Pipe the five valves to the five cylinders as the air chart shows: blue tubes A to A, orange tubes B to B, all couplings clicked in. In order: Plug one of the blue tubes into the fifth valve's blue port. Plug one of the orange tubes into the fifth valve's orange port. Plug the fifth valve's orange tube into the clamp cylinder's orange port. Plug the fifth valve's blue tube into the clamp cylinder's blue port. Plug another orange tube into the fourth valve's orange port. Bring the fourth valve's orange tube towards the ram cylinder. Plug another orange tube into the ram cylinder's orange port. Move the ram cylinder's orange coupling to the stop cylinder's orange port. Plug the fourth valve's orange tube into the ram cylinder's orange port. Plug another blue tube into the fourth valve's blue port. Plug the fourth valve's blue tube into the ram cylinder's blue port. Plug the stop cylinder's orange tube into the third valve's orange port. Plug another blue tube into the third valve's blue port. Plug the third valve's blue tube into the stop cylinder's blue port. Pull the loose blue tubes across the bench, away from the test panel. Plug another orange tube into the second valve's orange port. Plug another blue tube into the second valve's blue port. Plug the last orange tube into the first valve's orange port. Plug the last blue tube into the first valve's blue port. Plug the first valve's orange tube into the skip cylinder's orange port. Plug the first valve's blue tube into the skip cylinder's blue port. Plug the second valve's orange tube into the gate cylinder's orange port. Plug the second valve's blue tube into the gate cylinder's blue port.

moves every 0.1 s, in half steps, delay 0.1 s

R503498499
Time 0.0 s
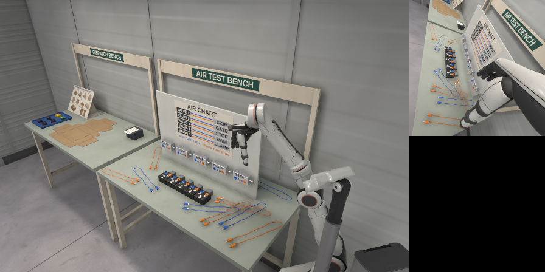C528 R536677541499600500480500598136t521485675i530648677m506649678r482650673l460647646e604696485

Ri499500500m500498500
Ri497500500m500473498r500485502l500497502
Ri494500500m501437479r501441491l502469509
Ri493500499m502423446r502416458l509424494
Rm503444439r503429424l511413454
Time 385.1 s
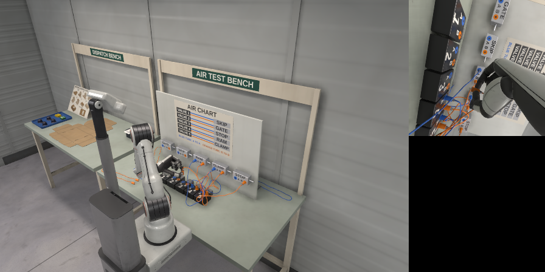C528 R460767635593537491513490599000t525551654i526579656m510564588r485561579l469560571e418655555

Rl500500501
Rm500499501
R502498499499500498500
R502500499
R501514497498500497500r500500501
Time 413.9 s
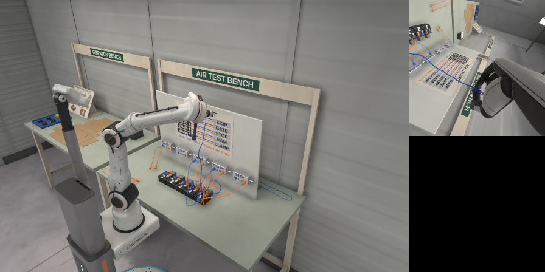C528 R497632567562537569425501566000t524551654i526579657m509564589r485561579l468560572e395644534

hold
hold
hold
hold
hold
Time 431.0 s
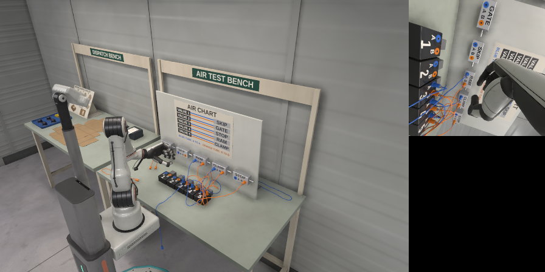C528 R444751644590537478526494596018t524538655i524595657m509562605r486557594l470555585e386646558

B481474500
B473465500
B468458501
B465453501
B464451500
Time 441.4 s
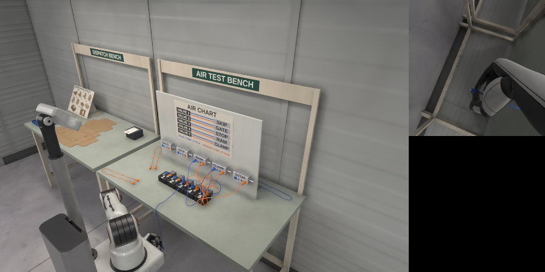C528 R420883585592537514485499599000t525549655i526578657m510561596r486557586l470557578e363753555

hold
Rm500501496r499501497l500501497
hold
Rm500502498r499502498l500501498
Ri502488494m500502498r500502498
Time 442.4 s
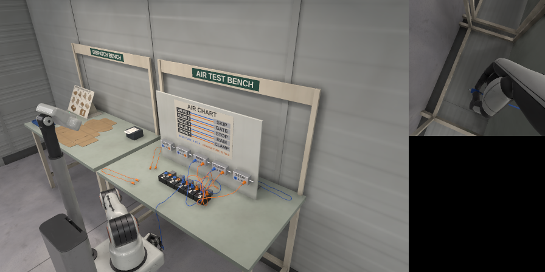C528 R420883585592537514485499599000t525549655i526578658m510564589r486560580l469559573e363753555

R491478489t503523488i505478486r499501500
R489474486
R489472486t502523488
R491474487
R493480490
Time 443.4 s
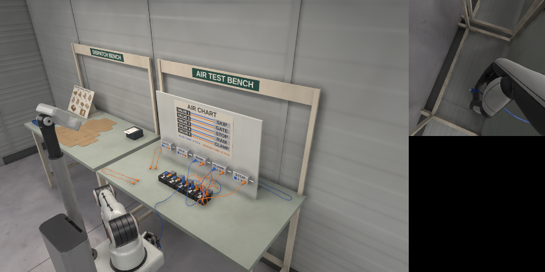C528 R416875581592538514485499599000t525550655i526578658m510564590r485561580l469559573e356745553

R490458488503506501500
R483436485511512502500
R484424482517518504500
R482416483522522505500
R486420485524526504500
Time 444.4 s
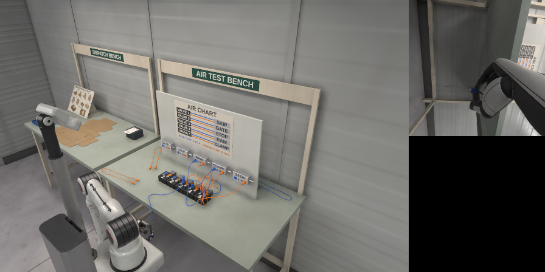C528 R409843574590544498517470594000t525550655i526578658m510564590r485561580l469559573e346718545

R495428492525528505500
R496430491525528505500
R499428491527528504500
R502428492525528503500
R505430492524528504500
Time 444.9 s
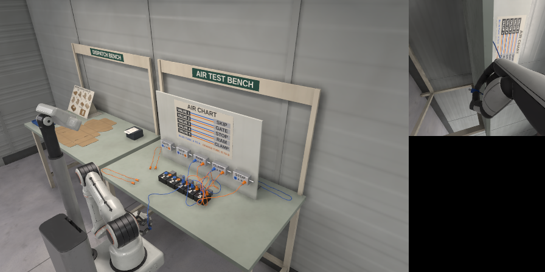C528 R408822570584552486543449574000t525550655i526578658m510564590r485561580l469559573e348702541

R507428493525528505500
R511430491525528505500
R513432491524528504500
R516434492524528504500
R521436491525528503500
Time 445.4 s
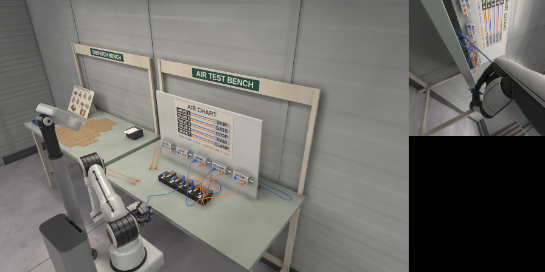C528 R409806568577560479561439550000t525550655i526578658m510564590r485561580l469559573e356686538

R528436492525526503500
R532442491524526504500
R535446492525526505500
R542452492524526504500
R548458493524526504500
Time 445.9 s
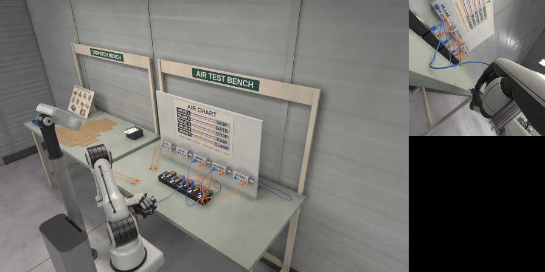C528 R417789565567571477574435515000t525550655i526578658m510564590r485561580l469559573e369671533

R551462494524528504500
R555466493525526503500
R560472490525526503500
R565476489525526505500
R567482490525526505500
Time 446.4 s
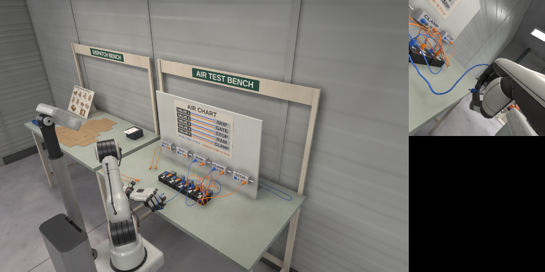C528 R430781564558578478577438484000t525550655i526578658m510564590r485561580l469559573e383662529

R571488488525526505500
R572492487524526504500
R574496486524526504500
R576500484524526504500
R576504482525526505500
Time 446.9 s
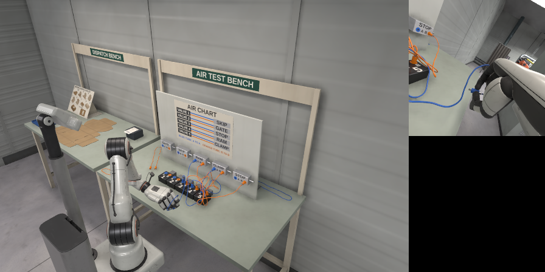C528 R450779561548587485571452448000t525550655i526578658m510564590r485561580l469559573e397656524

R578508481527526504500
R580510480527524504500
R580514480525524505500
R580518477525526505500
R581522478525526505500
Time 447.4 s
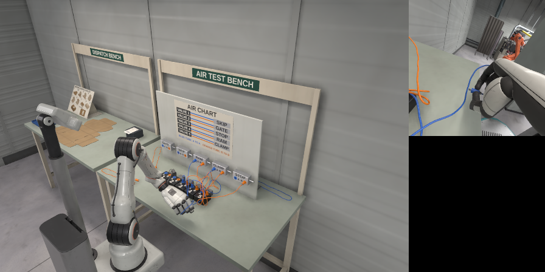C528 R472783556540591496557471423000t525550655i526578658m510564590r485561580l469559573e409654519

R583528477525526505500
R582536476525526505500
R577542476524524504500
R565546479521520503500
R547546484516514502500
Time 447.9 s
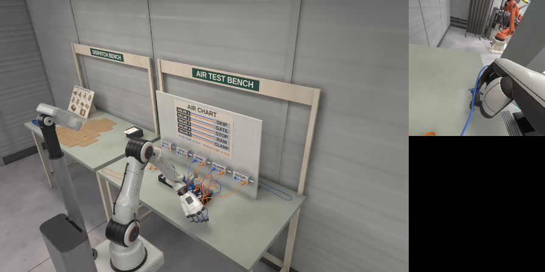C528 R493792551536593508537493407000t524550655i526578658m510564590r485561580l469559573e422656518

R527538490508508502500
R513530494506504501500
R505522497
R502514496
R502506499
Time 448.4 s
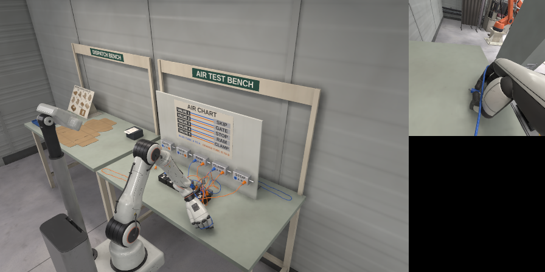C528 R499801549536593512531500405000t524550655i526578658m510564590r485561580l469559573e429660521

R499502498
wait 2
Rt503523488
Rt502517491i503485490m499499503r500499502l501499502
Rt501504497i501500496m499499505r501496505l502496504
Rt500495500i499510498m499498513r500497511l501497510
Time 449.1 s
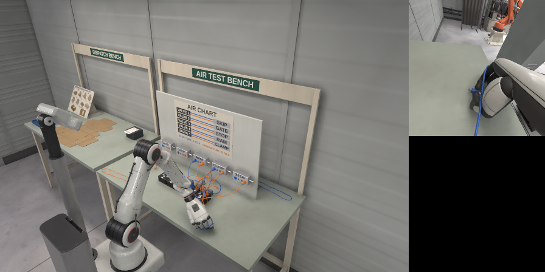C528 R499802549536593512532500405000t525550655i526578658m509564590r485561580l469559573e429660522

Rt500494500i499511499r500498510
Rt499492501i498511501l500500506
Rt500497500i499507501m500500503r500500503
Rm500500503r500500502l500500502
Ri500499500
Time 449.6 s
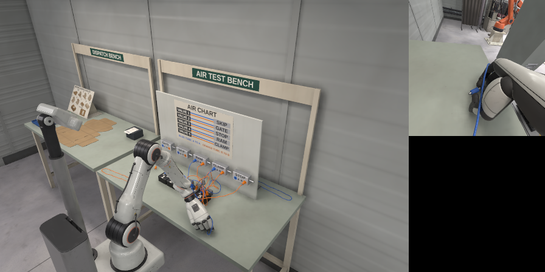C528 R499802549536593512532500405012t524543655i524591657m509562603r486557592l470556583e429660522

Rt500501500i500497500
Rt500502499i500499499l501500500
R499502498t500505498i500497498m500500498r500500498l501500498
R499506498t501507498i501495498m500500495r500500496l501501496
R499508498501500502500t500504499i500496499r500500496
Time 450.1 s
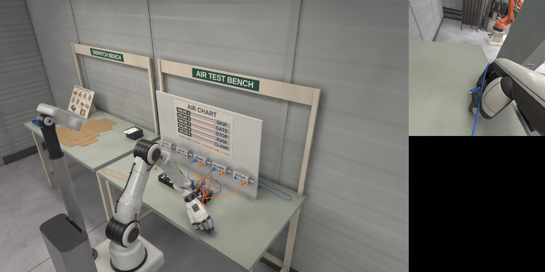C528 R499802549536593512532500405009t525545654i525591656m509561605r486557593l470556584e429660522

R501506497t500502500m500500495r500500496l501501496
R501504497m500500496r500500496l501501497
Rm500500496r500501496l500501497
Rm500500496r500501496l500500497
Rm500501497r500501497l500500497
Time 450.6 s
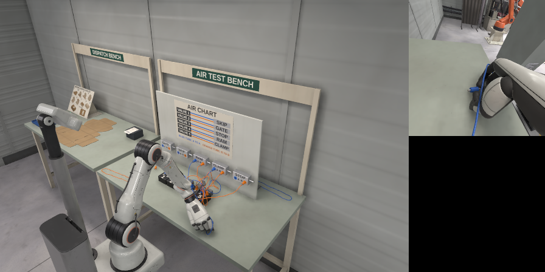C528 R499803549535593512532501405003t525550653i525587655m509561597r486557587l470558578e430661522

Ri500500501m500501499r500502498l500500499
Rm500501501r500501500
Rt500499501i500501501m500500503r500500502l501499502
R502500499m500500504r500499503l501499503
R504498500m500500504r500499504l501499503
R506498501t499499501m500500503r500500503l500499503
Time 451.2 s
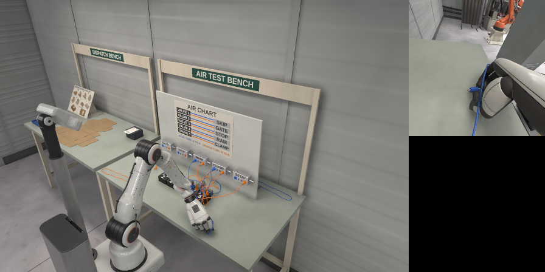C528 R499803549535593512532501405004t525550653i525587655m509562597r486558586l470557578e430661522

R506500501m500500503r500500503
R503502501m500500503l500500502
Rr500500502l501500502
Rm500500502
R502502499r500499502
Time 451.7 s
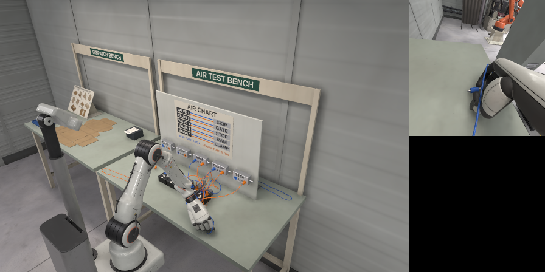C528 R500803550535593512532501405004t524549653i525588656m509562602r486558590l470556582e430661522

hold
hold
R503500501m500500501l500500501
R506498501
R507500503
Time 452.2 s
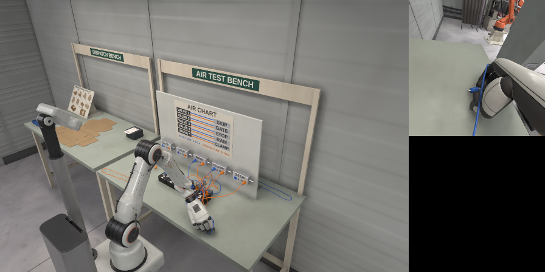C528 R500803550535593512532501405004t524549654i525588656m509562603r486557592l470556583e430661522

hold
R502502499
hold
hold
R502500499
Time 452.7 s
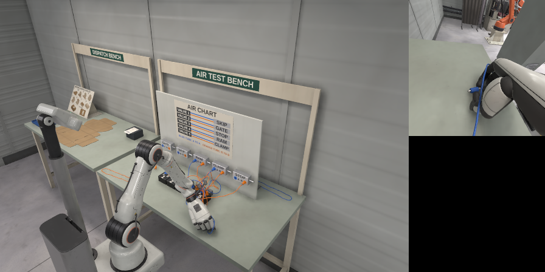C528 R501803550535593512532501405004t524549654i525588656m509562603r486557592l470556583e431662523

R503498501
R506500501
R506500501
R503502501
hold
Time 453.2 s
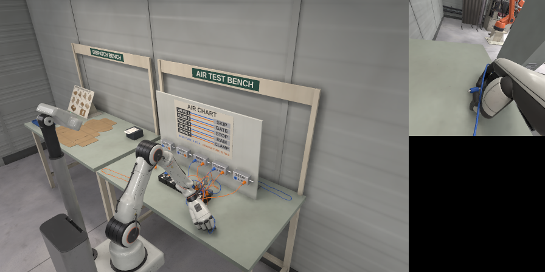C528 R502803551535593512532501405004t524549654i525588656m509562603r486557592l470556583e431662523

R499504498
hold
Ri499501501
hold
Rt500500501i500500501
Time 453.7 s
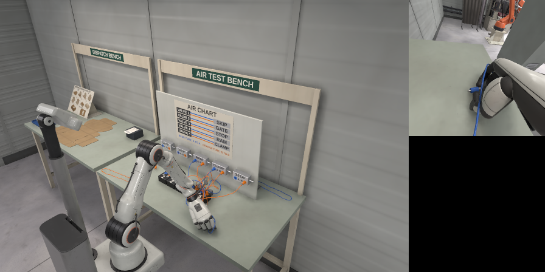C528 R502803551535593512532501405004t524549653i525588656m509562603r486557592l470556583e431662523

Rt501503499i501497499m500500499r499501499l500500499
Rt501507498i501493498m500500496r500500496l501501496
Rt501510496i501490496m500500495
Rm500500495r500500496l501501496
Rt500508497i501493497m500500496r500501496l501501497
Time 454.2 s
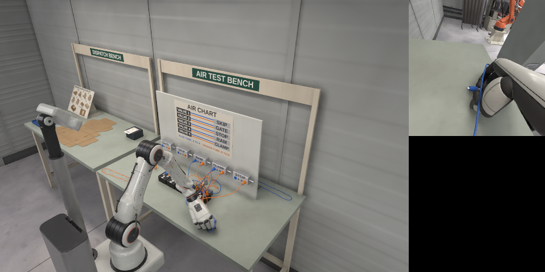C528 R502804551535593512532501405000t525553652i526584654m509562600r486557589l470557580e431662523

Rm500500496r500501496l500501497
Ri501493498m500500496r500501496l500501497
Rt500508497m500500496r499501496l500501497
Rm500500496r499501496l500501497
Rt500509497i501492497m500501497r499501497l500501497
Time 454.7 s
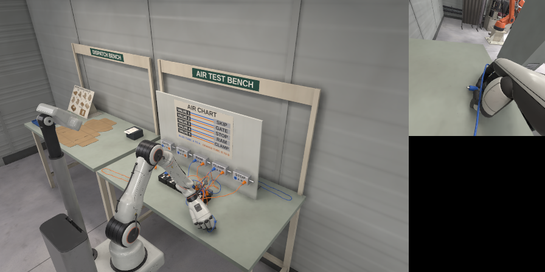C528 R502804551535593512532501405000t525554653i526583655m509562593r486558583l470558575e431662523

hold
Rm500502498r500502499
hold
hold
R500496496t502515493i503486494m500500501
R500490496t502519490i503483491m500500501
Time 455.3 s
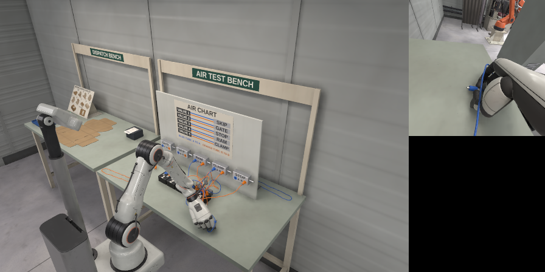C528 R502803551535593513532501405000t525554653i526583655m509564589r486560580l469559572e431662523

R501480497t502518491i503484492m500501500r499501499
R499472498t501514494i502488495m500501498r499502498l500501499
R499462498t501509496i501492497
R500458500
R502460499
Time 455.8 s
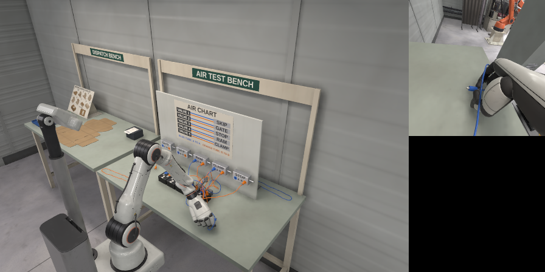C528 R502798551535593512532501405000t524555654i526582655m509565588r485562579l468560571e429659520

R501470497t502512494i502490495m500499501l501499501
R499482498t502511495i502490496l501499500
R499490498t501509496i501492497
Rr500500501
Rt501510495l500500501
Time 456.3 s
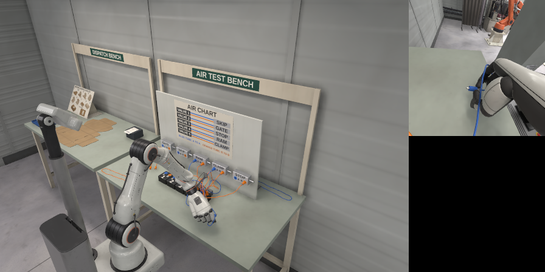C528 R502791551535593512532501405000t524554655i526582656m509564589r485562578l469560571e427656516

hold
hold
R498498501500494500500
R495494503500486500500
R493492504500482500500
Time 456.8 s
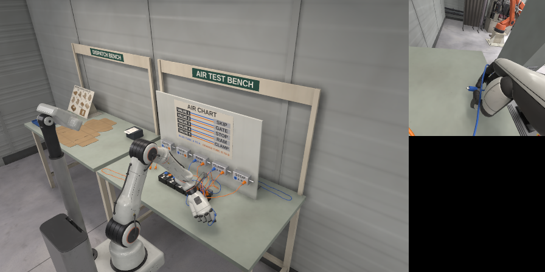C528 R502791552535593513535500406000t524554655i526582656m509564589r485562580l468560572e427656516

R493490507500480500500t502511495i502490496l501500500
R492490510500476500500t502513493i502488494
R491488513502472499500t503515492i503486493
R489488512502472499500t502517491i503484492
R489488512500470500500t503519490i504483491
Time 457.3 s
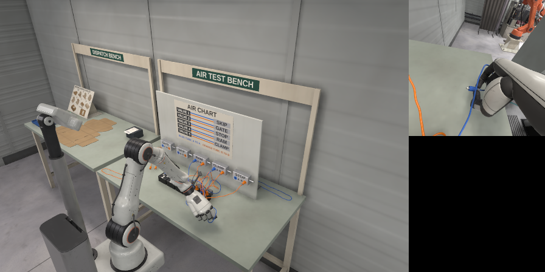C528 R500789555532593520552500415000t524554655i526582656m509564589r485562580l468560572e423653511

R489488512500468500500t503522488i504481489
R489486512500468500500
R489486512501470502500
R491488513503470501500
R491488513502470499500
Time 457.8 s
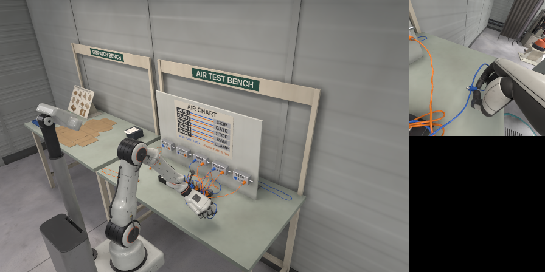C528 R497785559523593529576501436000t524555655i526581656m509564589r485562580l468560572e418649504

R490488511500472500500
R492488510500476500500
R494490509502478499500
R494492506502482499500
R496494505501486502500
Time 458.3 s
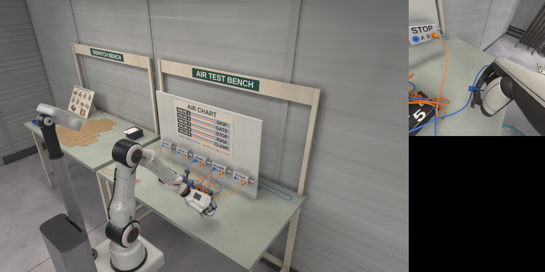C528 R494783563517593533589500454000t524555655i526581656m509564589r485562580l468560572e415647497

hold
Rt504519489i504483491r500500499
R499498498t503515492i503486493m500501499r500500498l500500499
Rt502511495i500490496m500501498r500501498
Rt503510495i497492496m500500499
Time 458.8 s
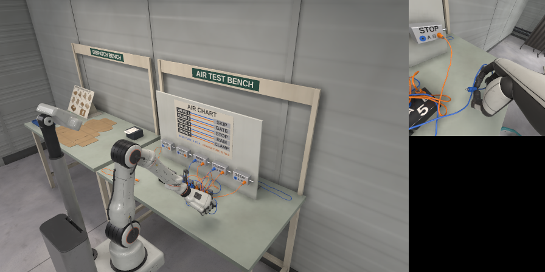C528 R494782564514593534592501460000t523555654i529581656m509564588r486562579l468560572e414646495

Rt503510495l501500500
Rm500500501r500499501
R502500499
R508506497500502500500
R515514497499506498500
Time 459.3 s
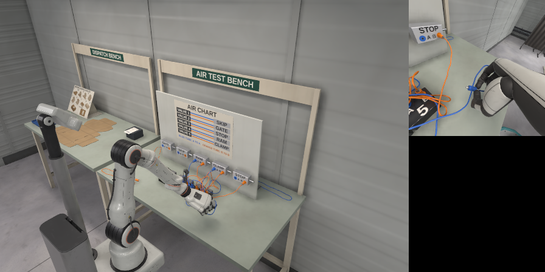C528 R494782564514593534592501460000t523555655i526581656m509565588r486561579l468560571e414646496

R524524496501508497500
R529534498502510499500
R534544497500512500500t503511494i501490495l501500501
R534548497500512500500t503513493i502488494m500499501
R528546496502510499500t503516492i502486493
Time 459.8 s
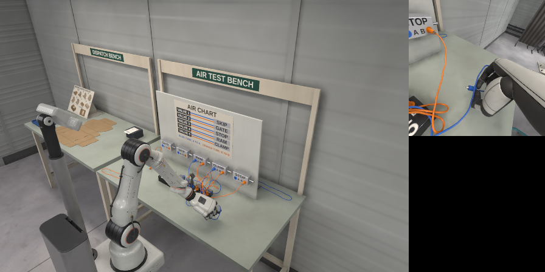C528 R502792563517593533588500452000t523555655i526581656m509565588r486561579l469560572e422650504

R521544496501508497500t504518491i503485492
R512534497t504520489i504483490
R508524497t504521488i504481489
R503514498t504521488
R501510497t505519489i498483490
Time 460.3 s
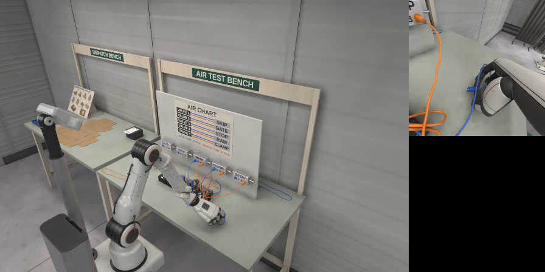C528 R506802563520593532586500448000t522556655i529581656m509564589r486561579l469560572e430656513

R499504498t505515492i501486493m500501498r499501499l500500499
Rt504511495i502490496r499501498l500501499
Rt503510495i502491496
Rm500500501r500500499l501500500
Rr500500501l501499501
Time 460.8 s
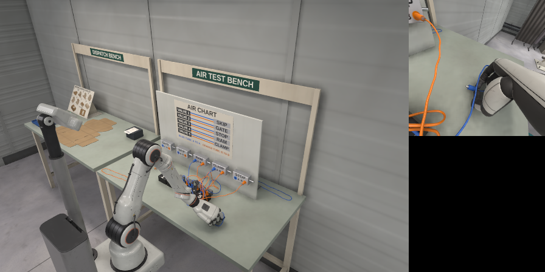C528 R507803563520593532585500448000t523556655i526581656m509565587r485562578l468560571e430657514

hold
Rt502507499i500493499m500499502r500499502l501499502
Rt502493511i498506511m500498507r500497504l501498505
Rt499476518i497520517m500498512r500498507l501497509
Rt497465519i496528517m500499513r500498508l501498507
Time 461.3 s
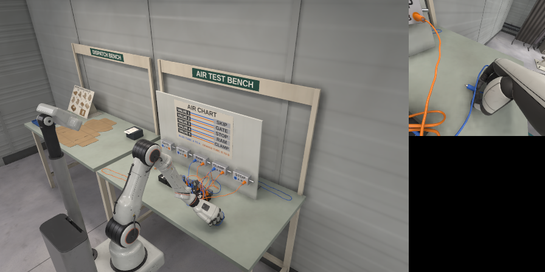C528 R507802563520593532585500448000t524556657i525581659m509563591r485560581l469558573e430657514

Rt494462514i496531513
Rt494463509i497530509m500499505l501500502
Rt495464505i497533506m500500503r500500503l501500502
Rt495470502i497533504r500500503l501500502
Rt492487500i498518502r500499505l501499503
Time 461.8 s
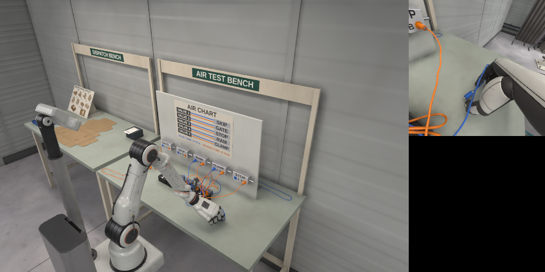C528 R507798563521592534585499448039t529521677i523602677m509562605r486558590l469556582e429655512

Rt493500500i498508500r500499503
Rt494515500i499496499m500500497r500499499l500500499
Rt495527498i501485492m500499495r500500496l501500496
Rt495524498i500488492r500500496l501501496
R500536496t494518499i500495494m500500495r500500496l501501496
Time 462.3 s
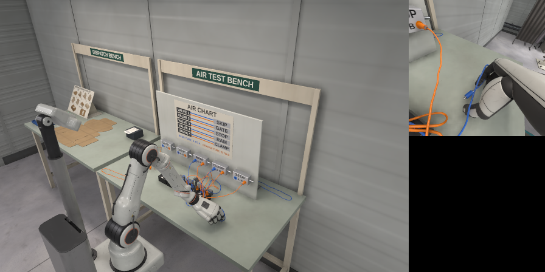C528 R506798563519592535586501449041t530516676i524595673m509561602r486557590l470556581e428655511

R506530494t492512500i499508499m500500495r500501496l501501496
R504526495t492509500i499509499r500501496
R503522498t491508500i498507499m500500496r500501496l500501497
R503518498t491507500i499505499m500501496r500501497
R502514496t492507500i499504499m500501498r500501499
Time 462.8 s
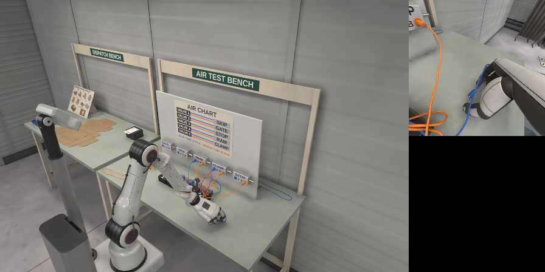C528 R506799563517592536586504449044t529516676i522602668m509561595r486558584l470557576e429654510

R500510496t493506500m500501502r500500501l500500502
R496506498m500500504r500500503l501499503
R496502500m500500505r500499504l501499504
R493498500t493505500i500501500m500499504r500499504l501499503
R493494500m500500504r500499503l500499503
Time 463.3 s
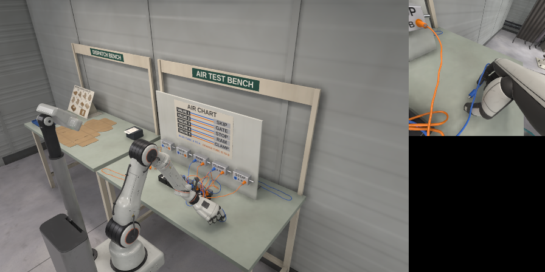C528 R506798564519592534585502448043t526519676i521605667m509562598r486558587l470557579e428654511

R491492501t496501500r500500502
R491490504m500500502r500500502l500500502
R490488507
R490486507m500500501
R491484504m500500501r500500501
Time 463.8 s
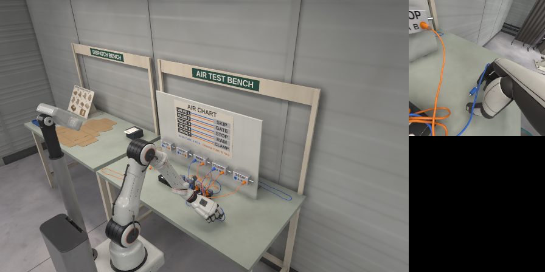C528 R504796564520593532585500448041t521521676i521606667m509562602r486558591l470556582e426653510

R491480504
R492476503l501500501
R495472503m500500501
R497470499
R500468500
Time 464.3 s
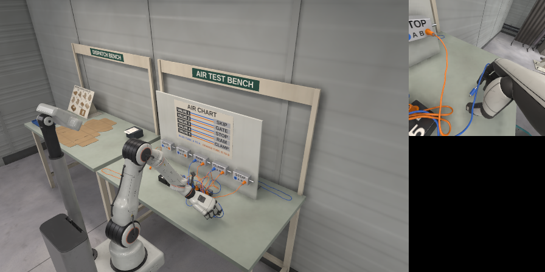C528 R501789566520593532585500448041t521521676i521606667m509562603r486558592l470556583e422651507

R499470498
R500472500
R501478497
R501486497t500498500i500507510m500500502r500500502l500499502
Rt501498501i500507511
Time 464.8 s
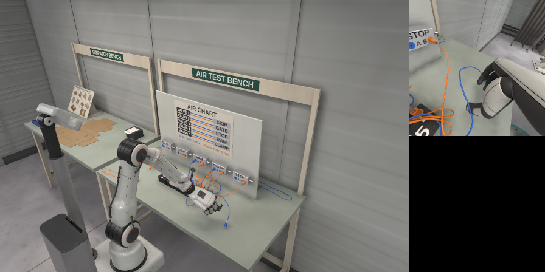C528 R501782566520593532585500448041t521521676i521606668m509562604r486558592l470556583e419649502

R500498500l500500501
Rt501500500
hold
hold
Rt499500500
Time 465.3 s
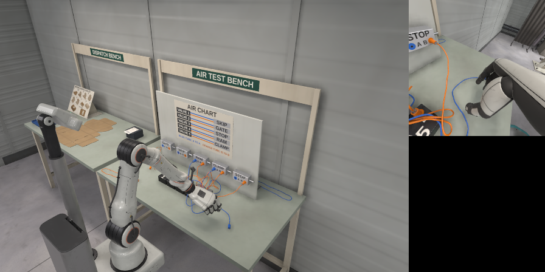C528 R501782566520593532585500448046t522520677i521613678m509562605r486558594l470556585e418648502

hold
R498500497
hold
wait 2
R501486497500504500500t501503496i500495490
R502474496500508500500t501508487i502489479
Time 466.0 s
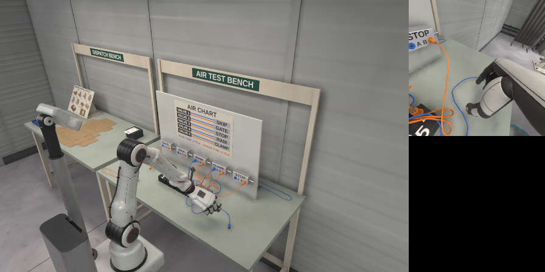C528 R501782566520593532585500448045t521520677i521612678m509562605r486558594l470556585e418648501

R505460497500516500500t502511479i502490480
R507452496500524500500t500506485i502491488
R508446497500530500500t500502492i501490497
R507446496500534500500t501505497i501495500
R508448495500534500500t502511497i501495500
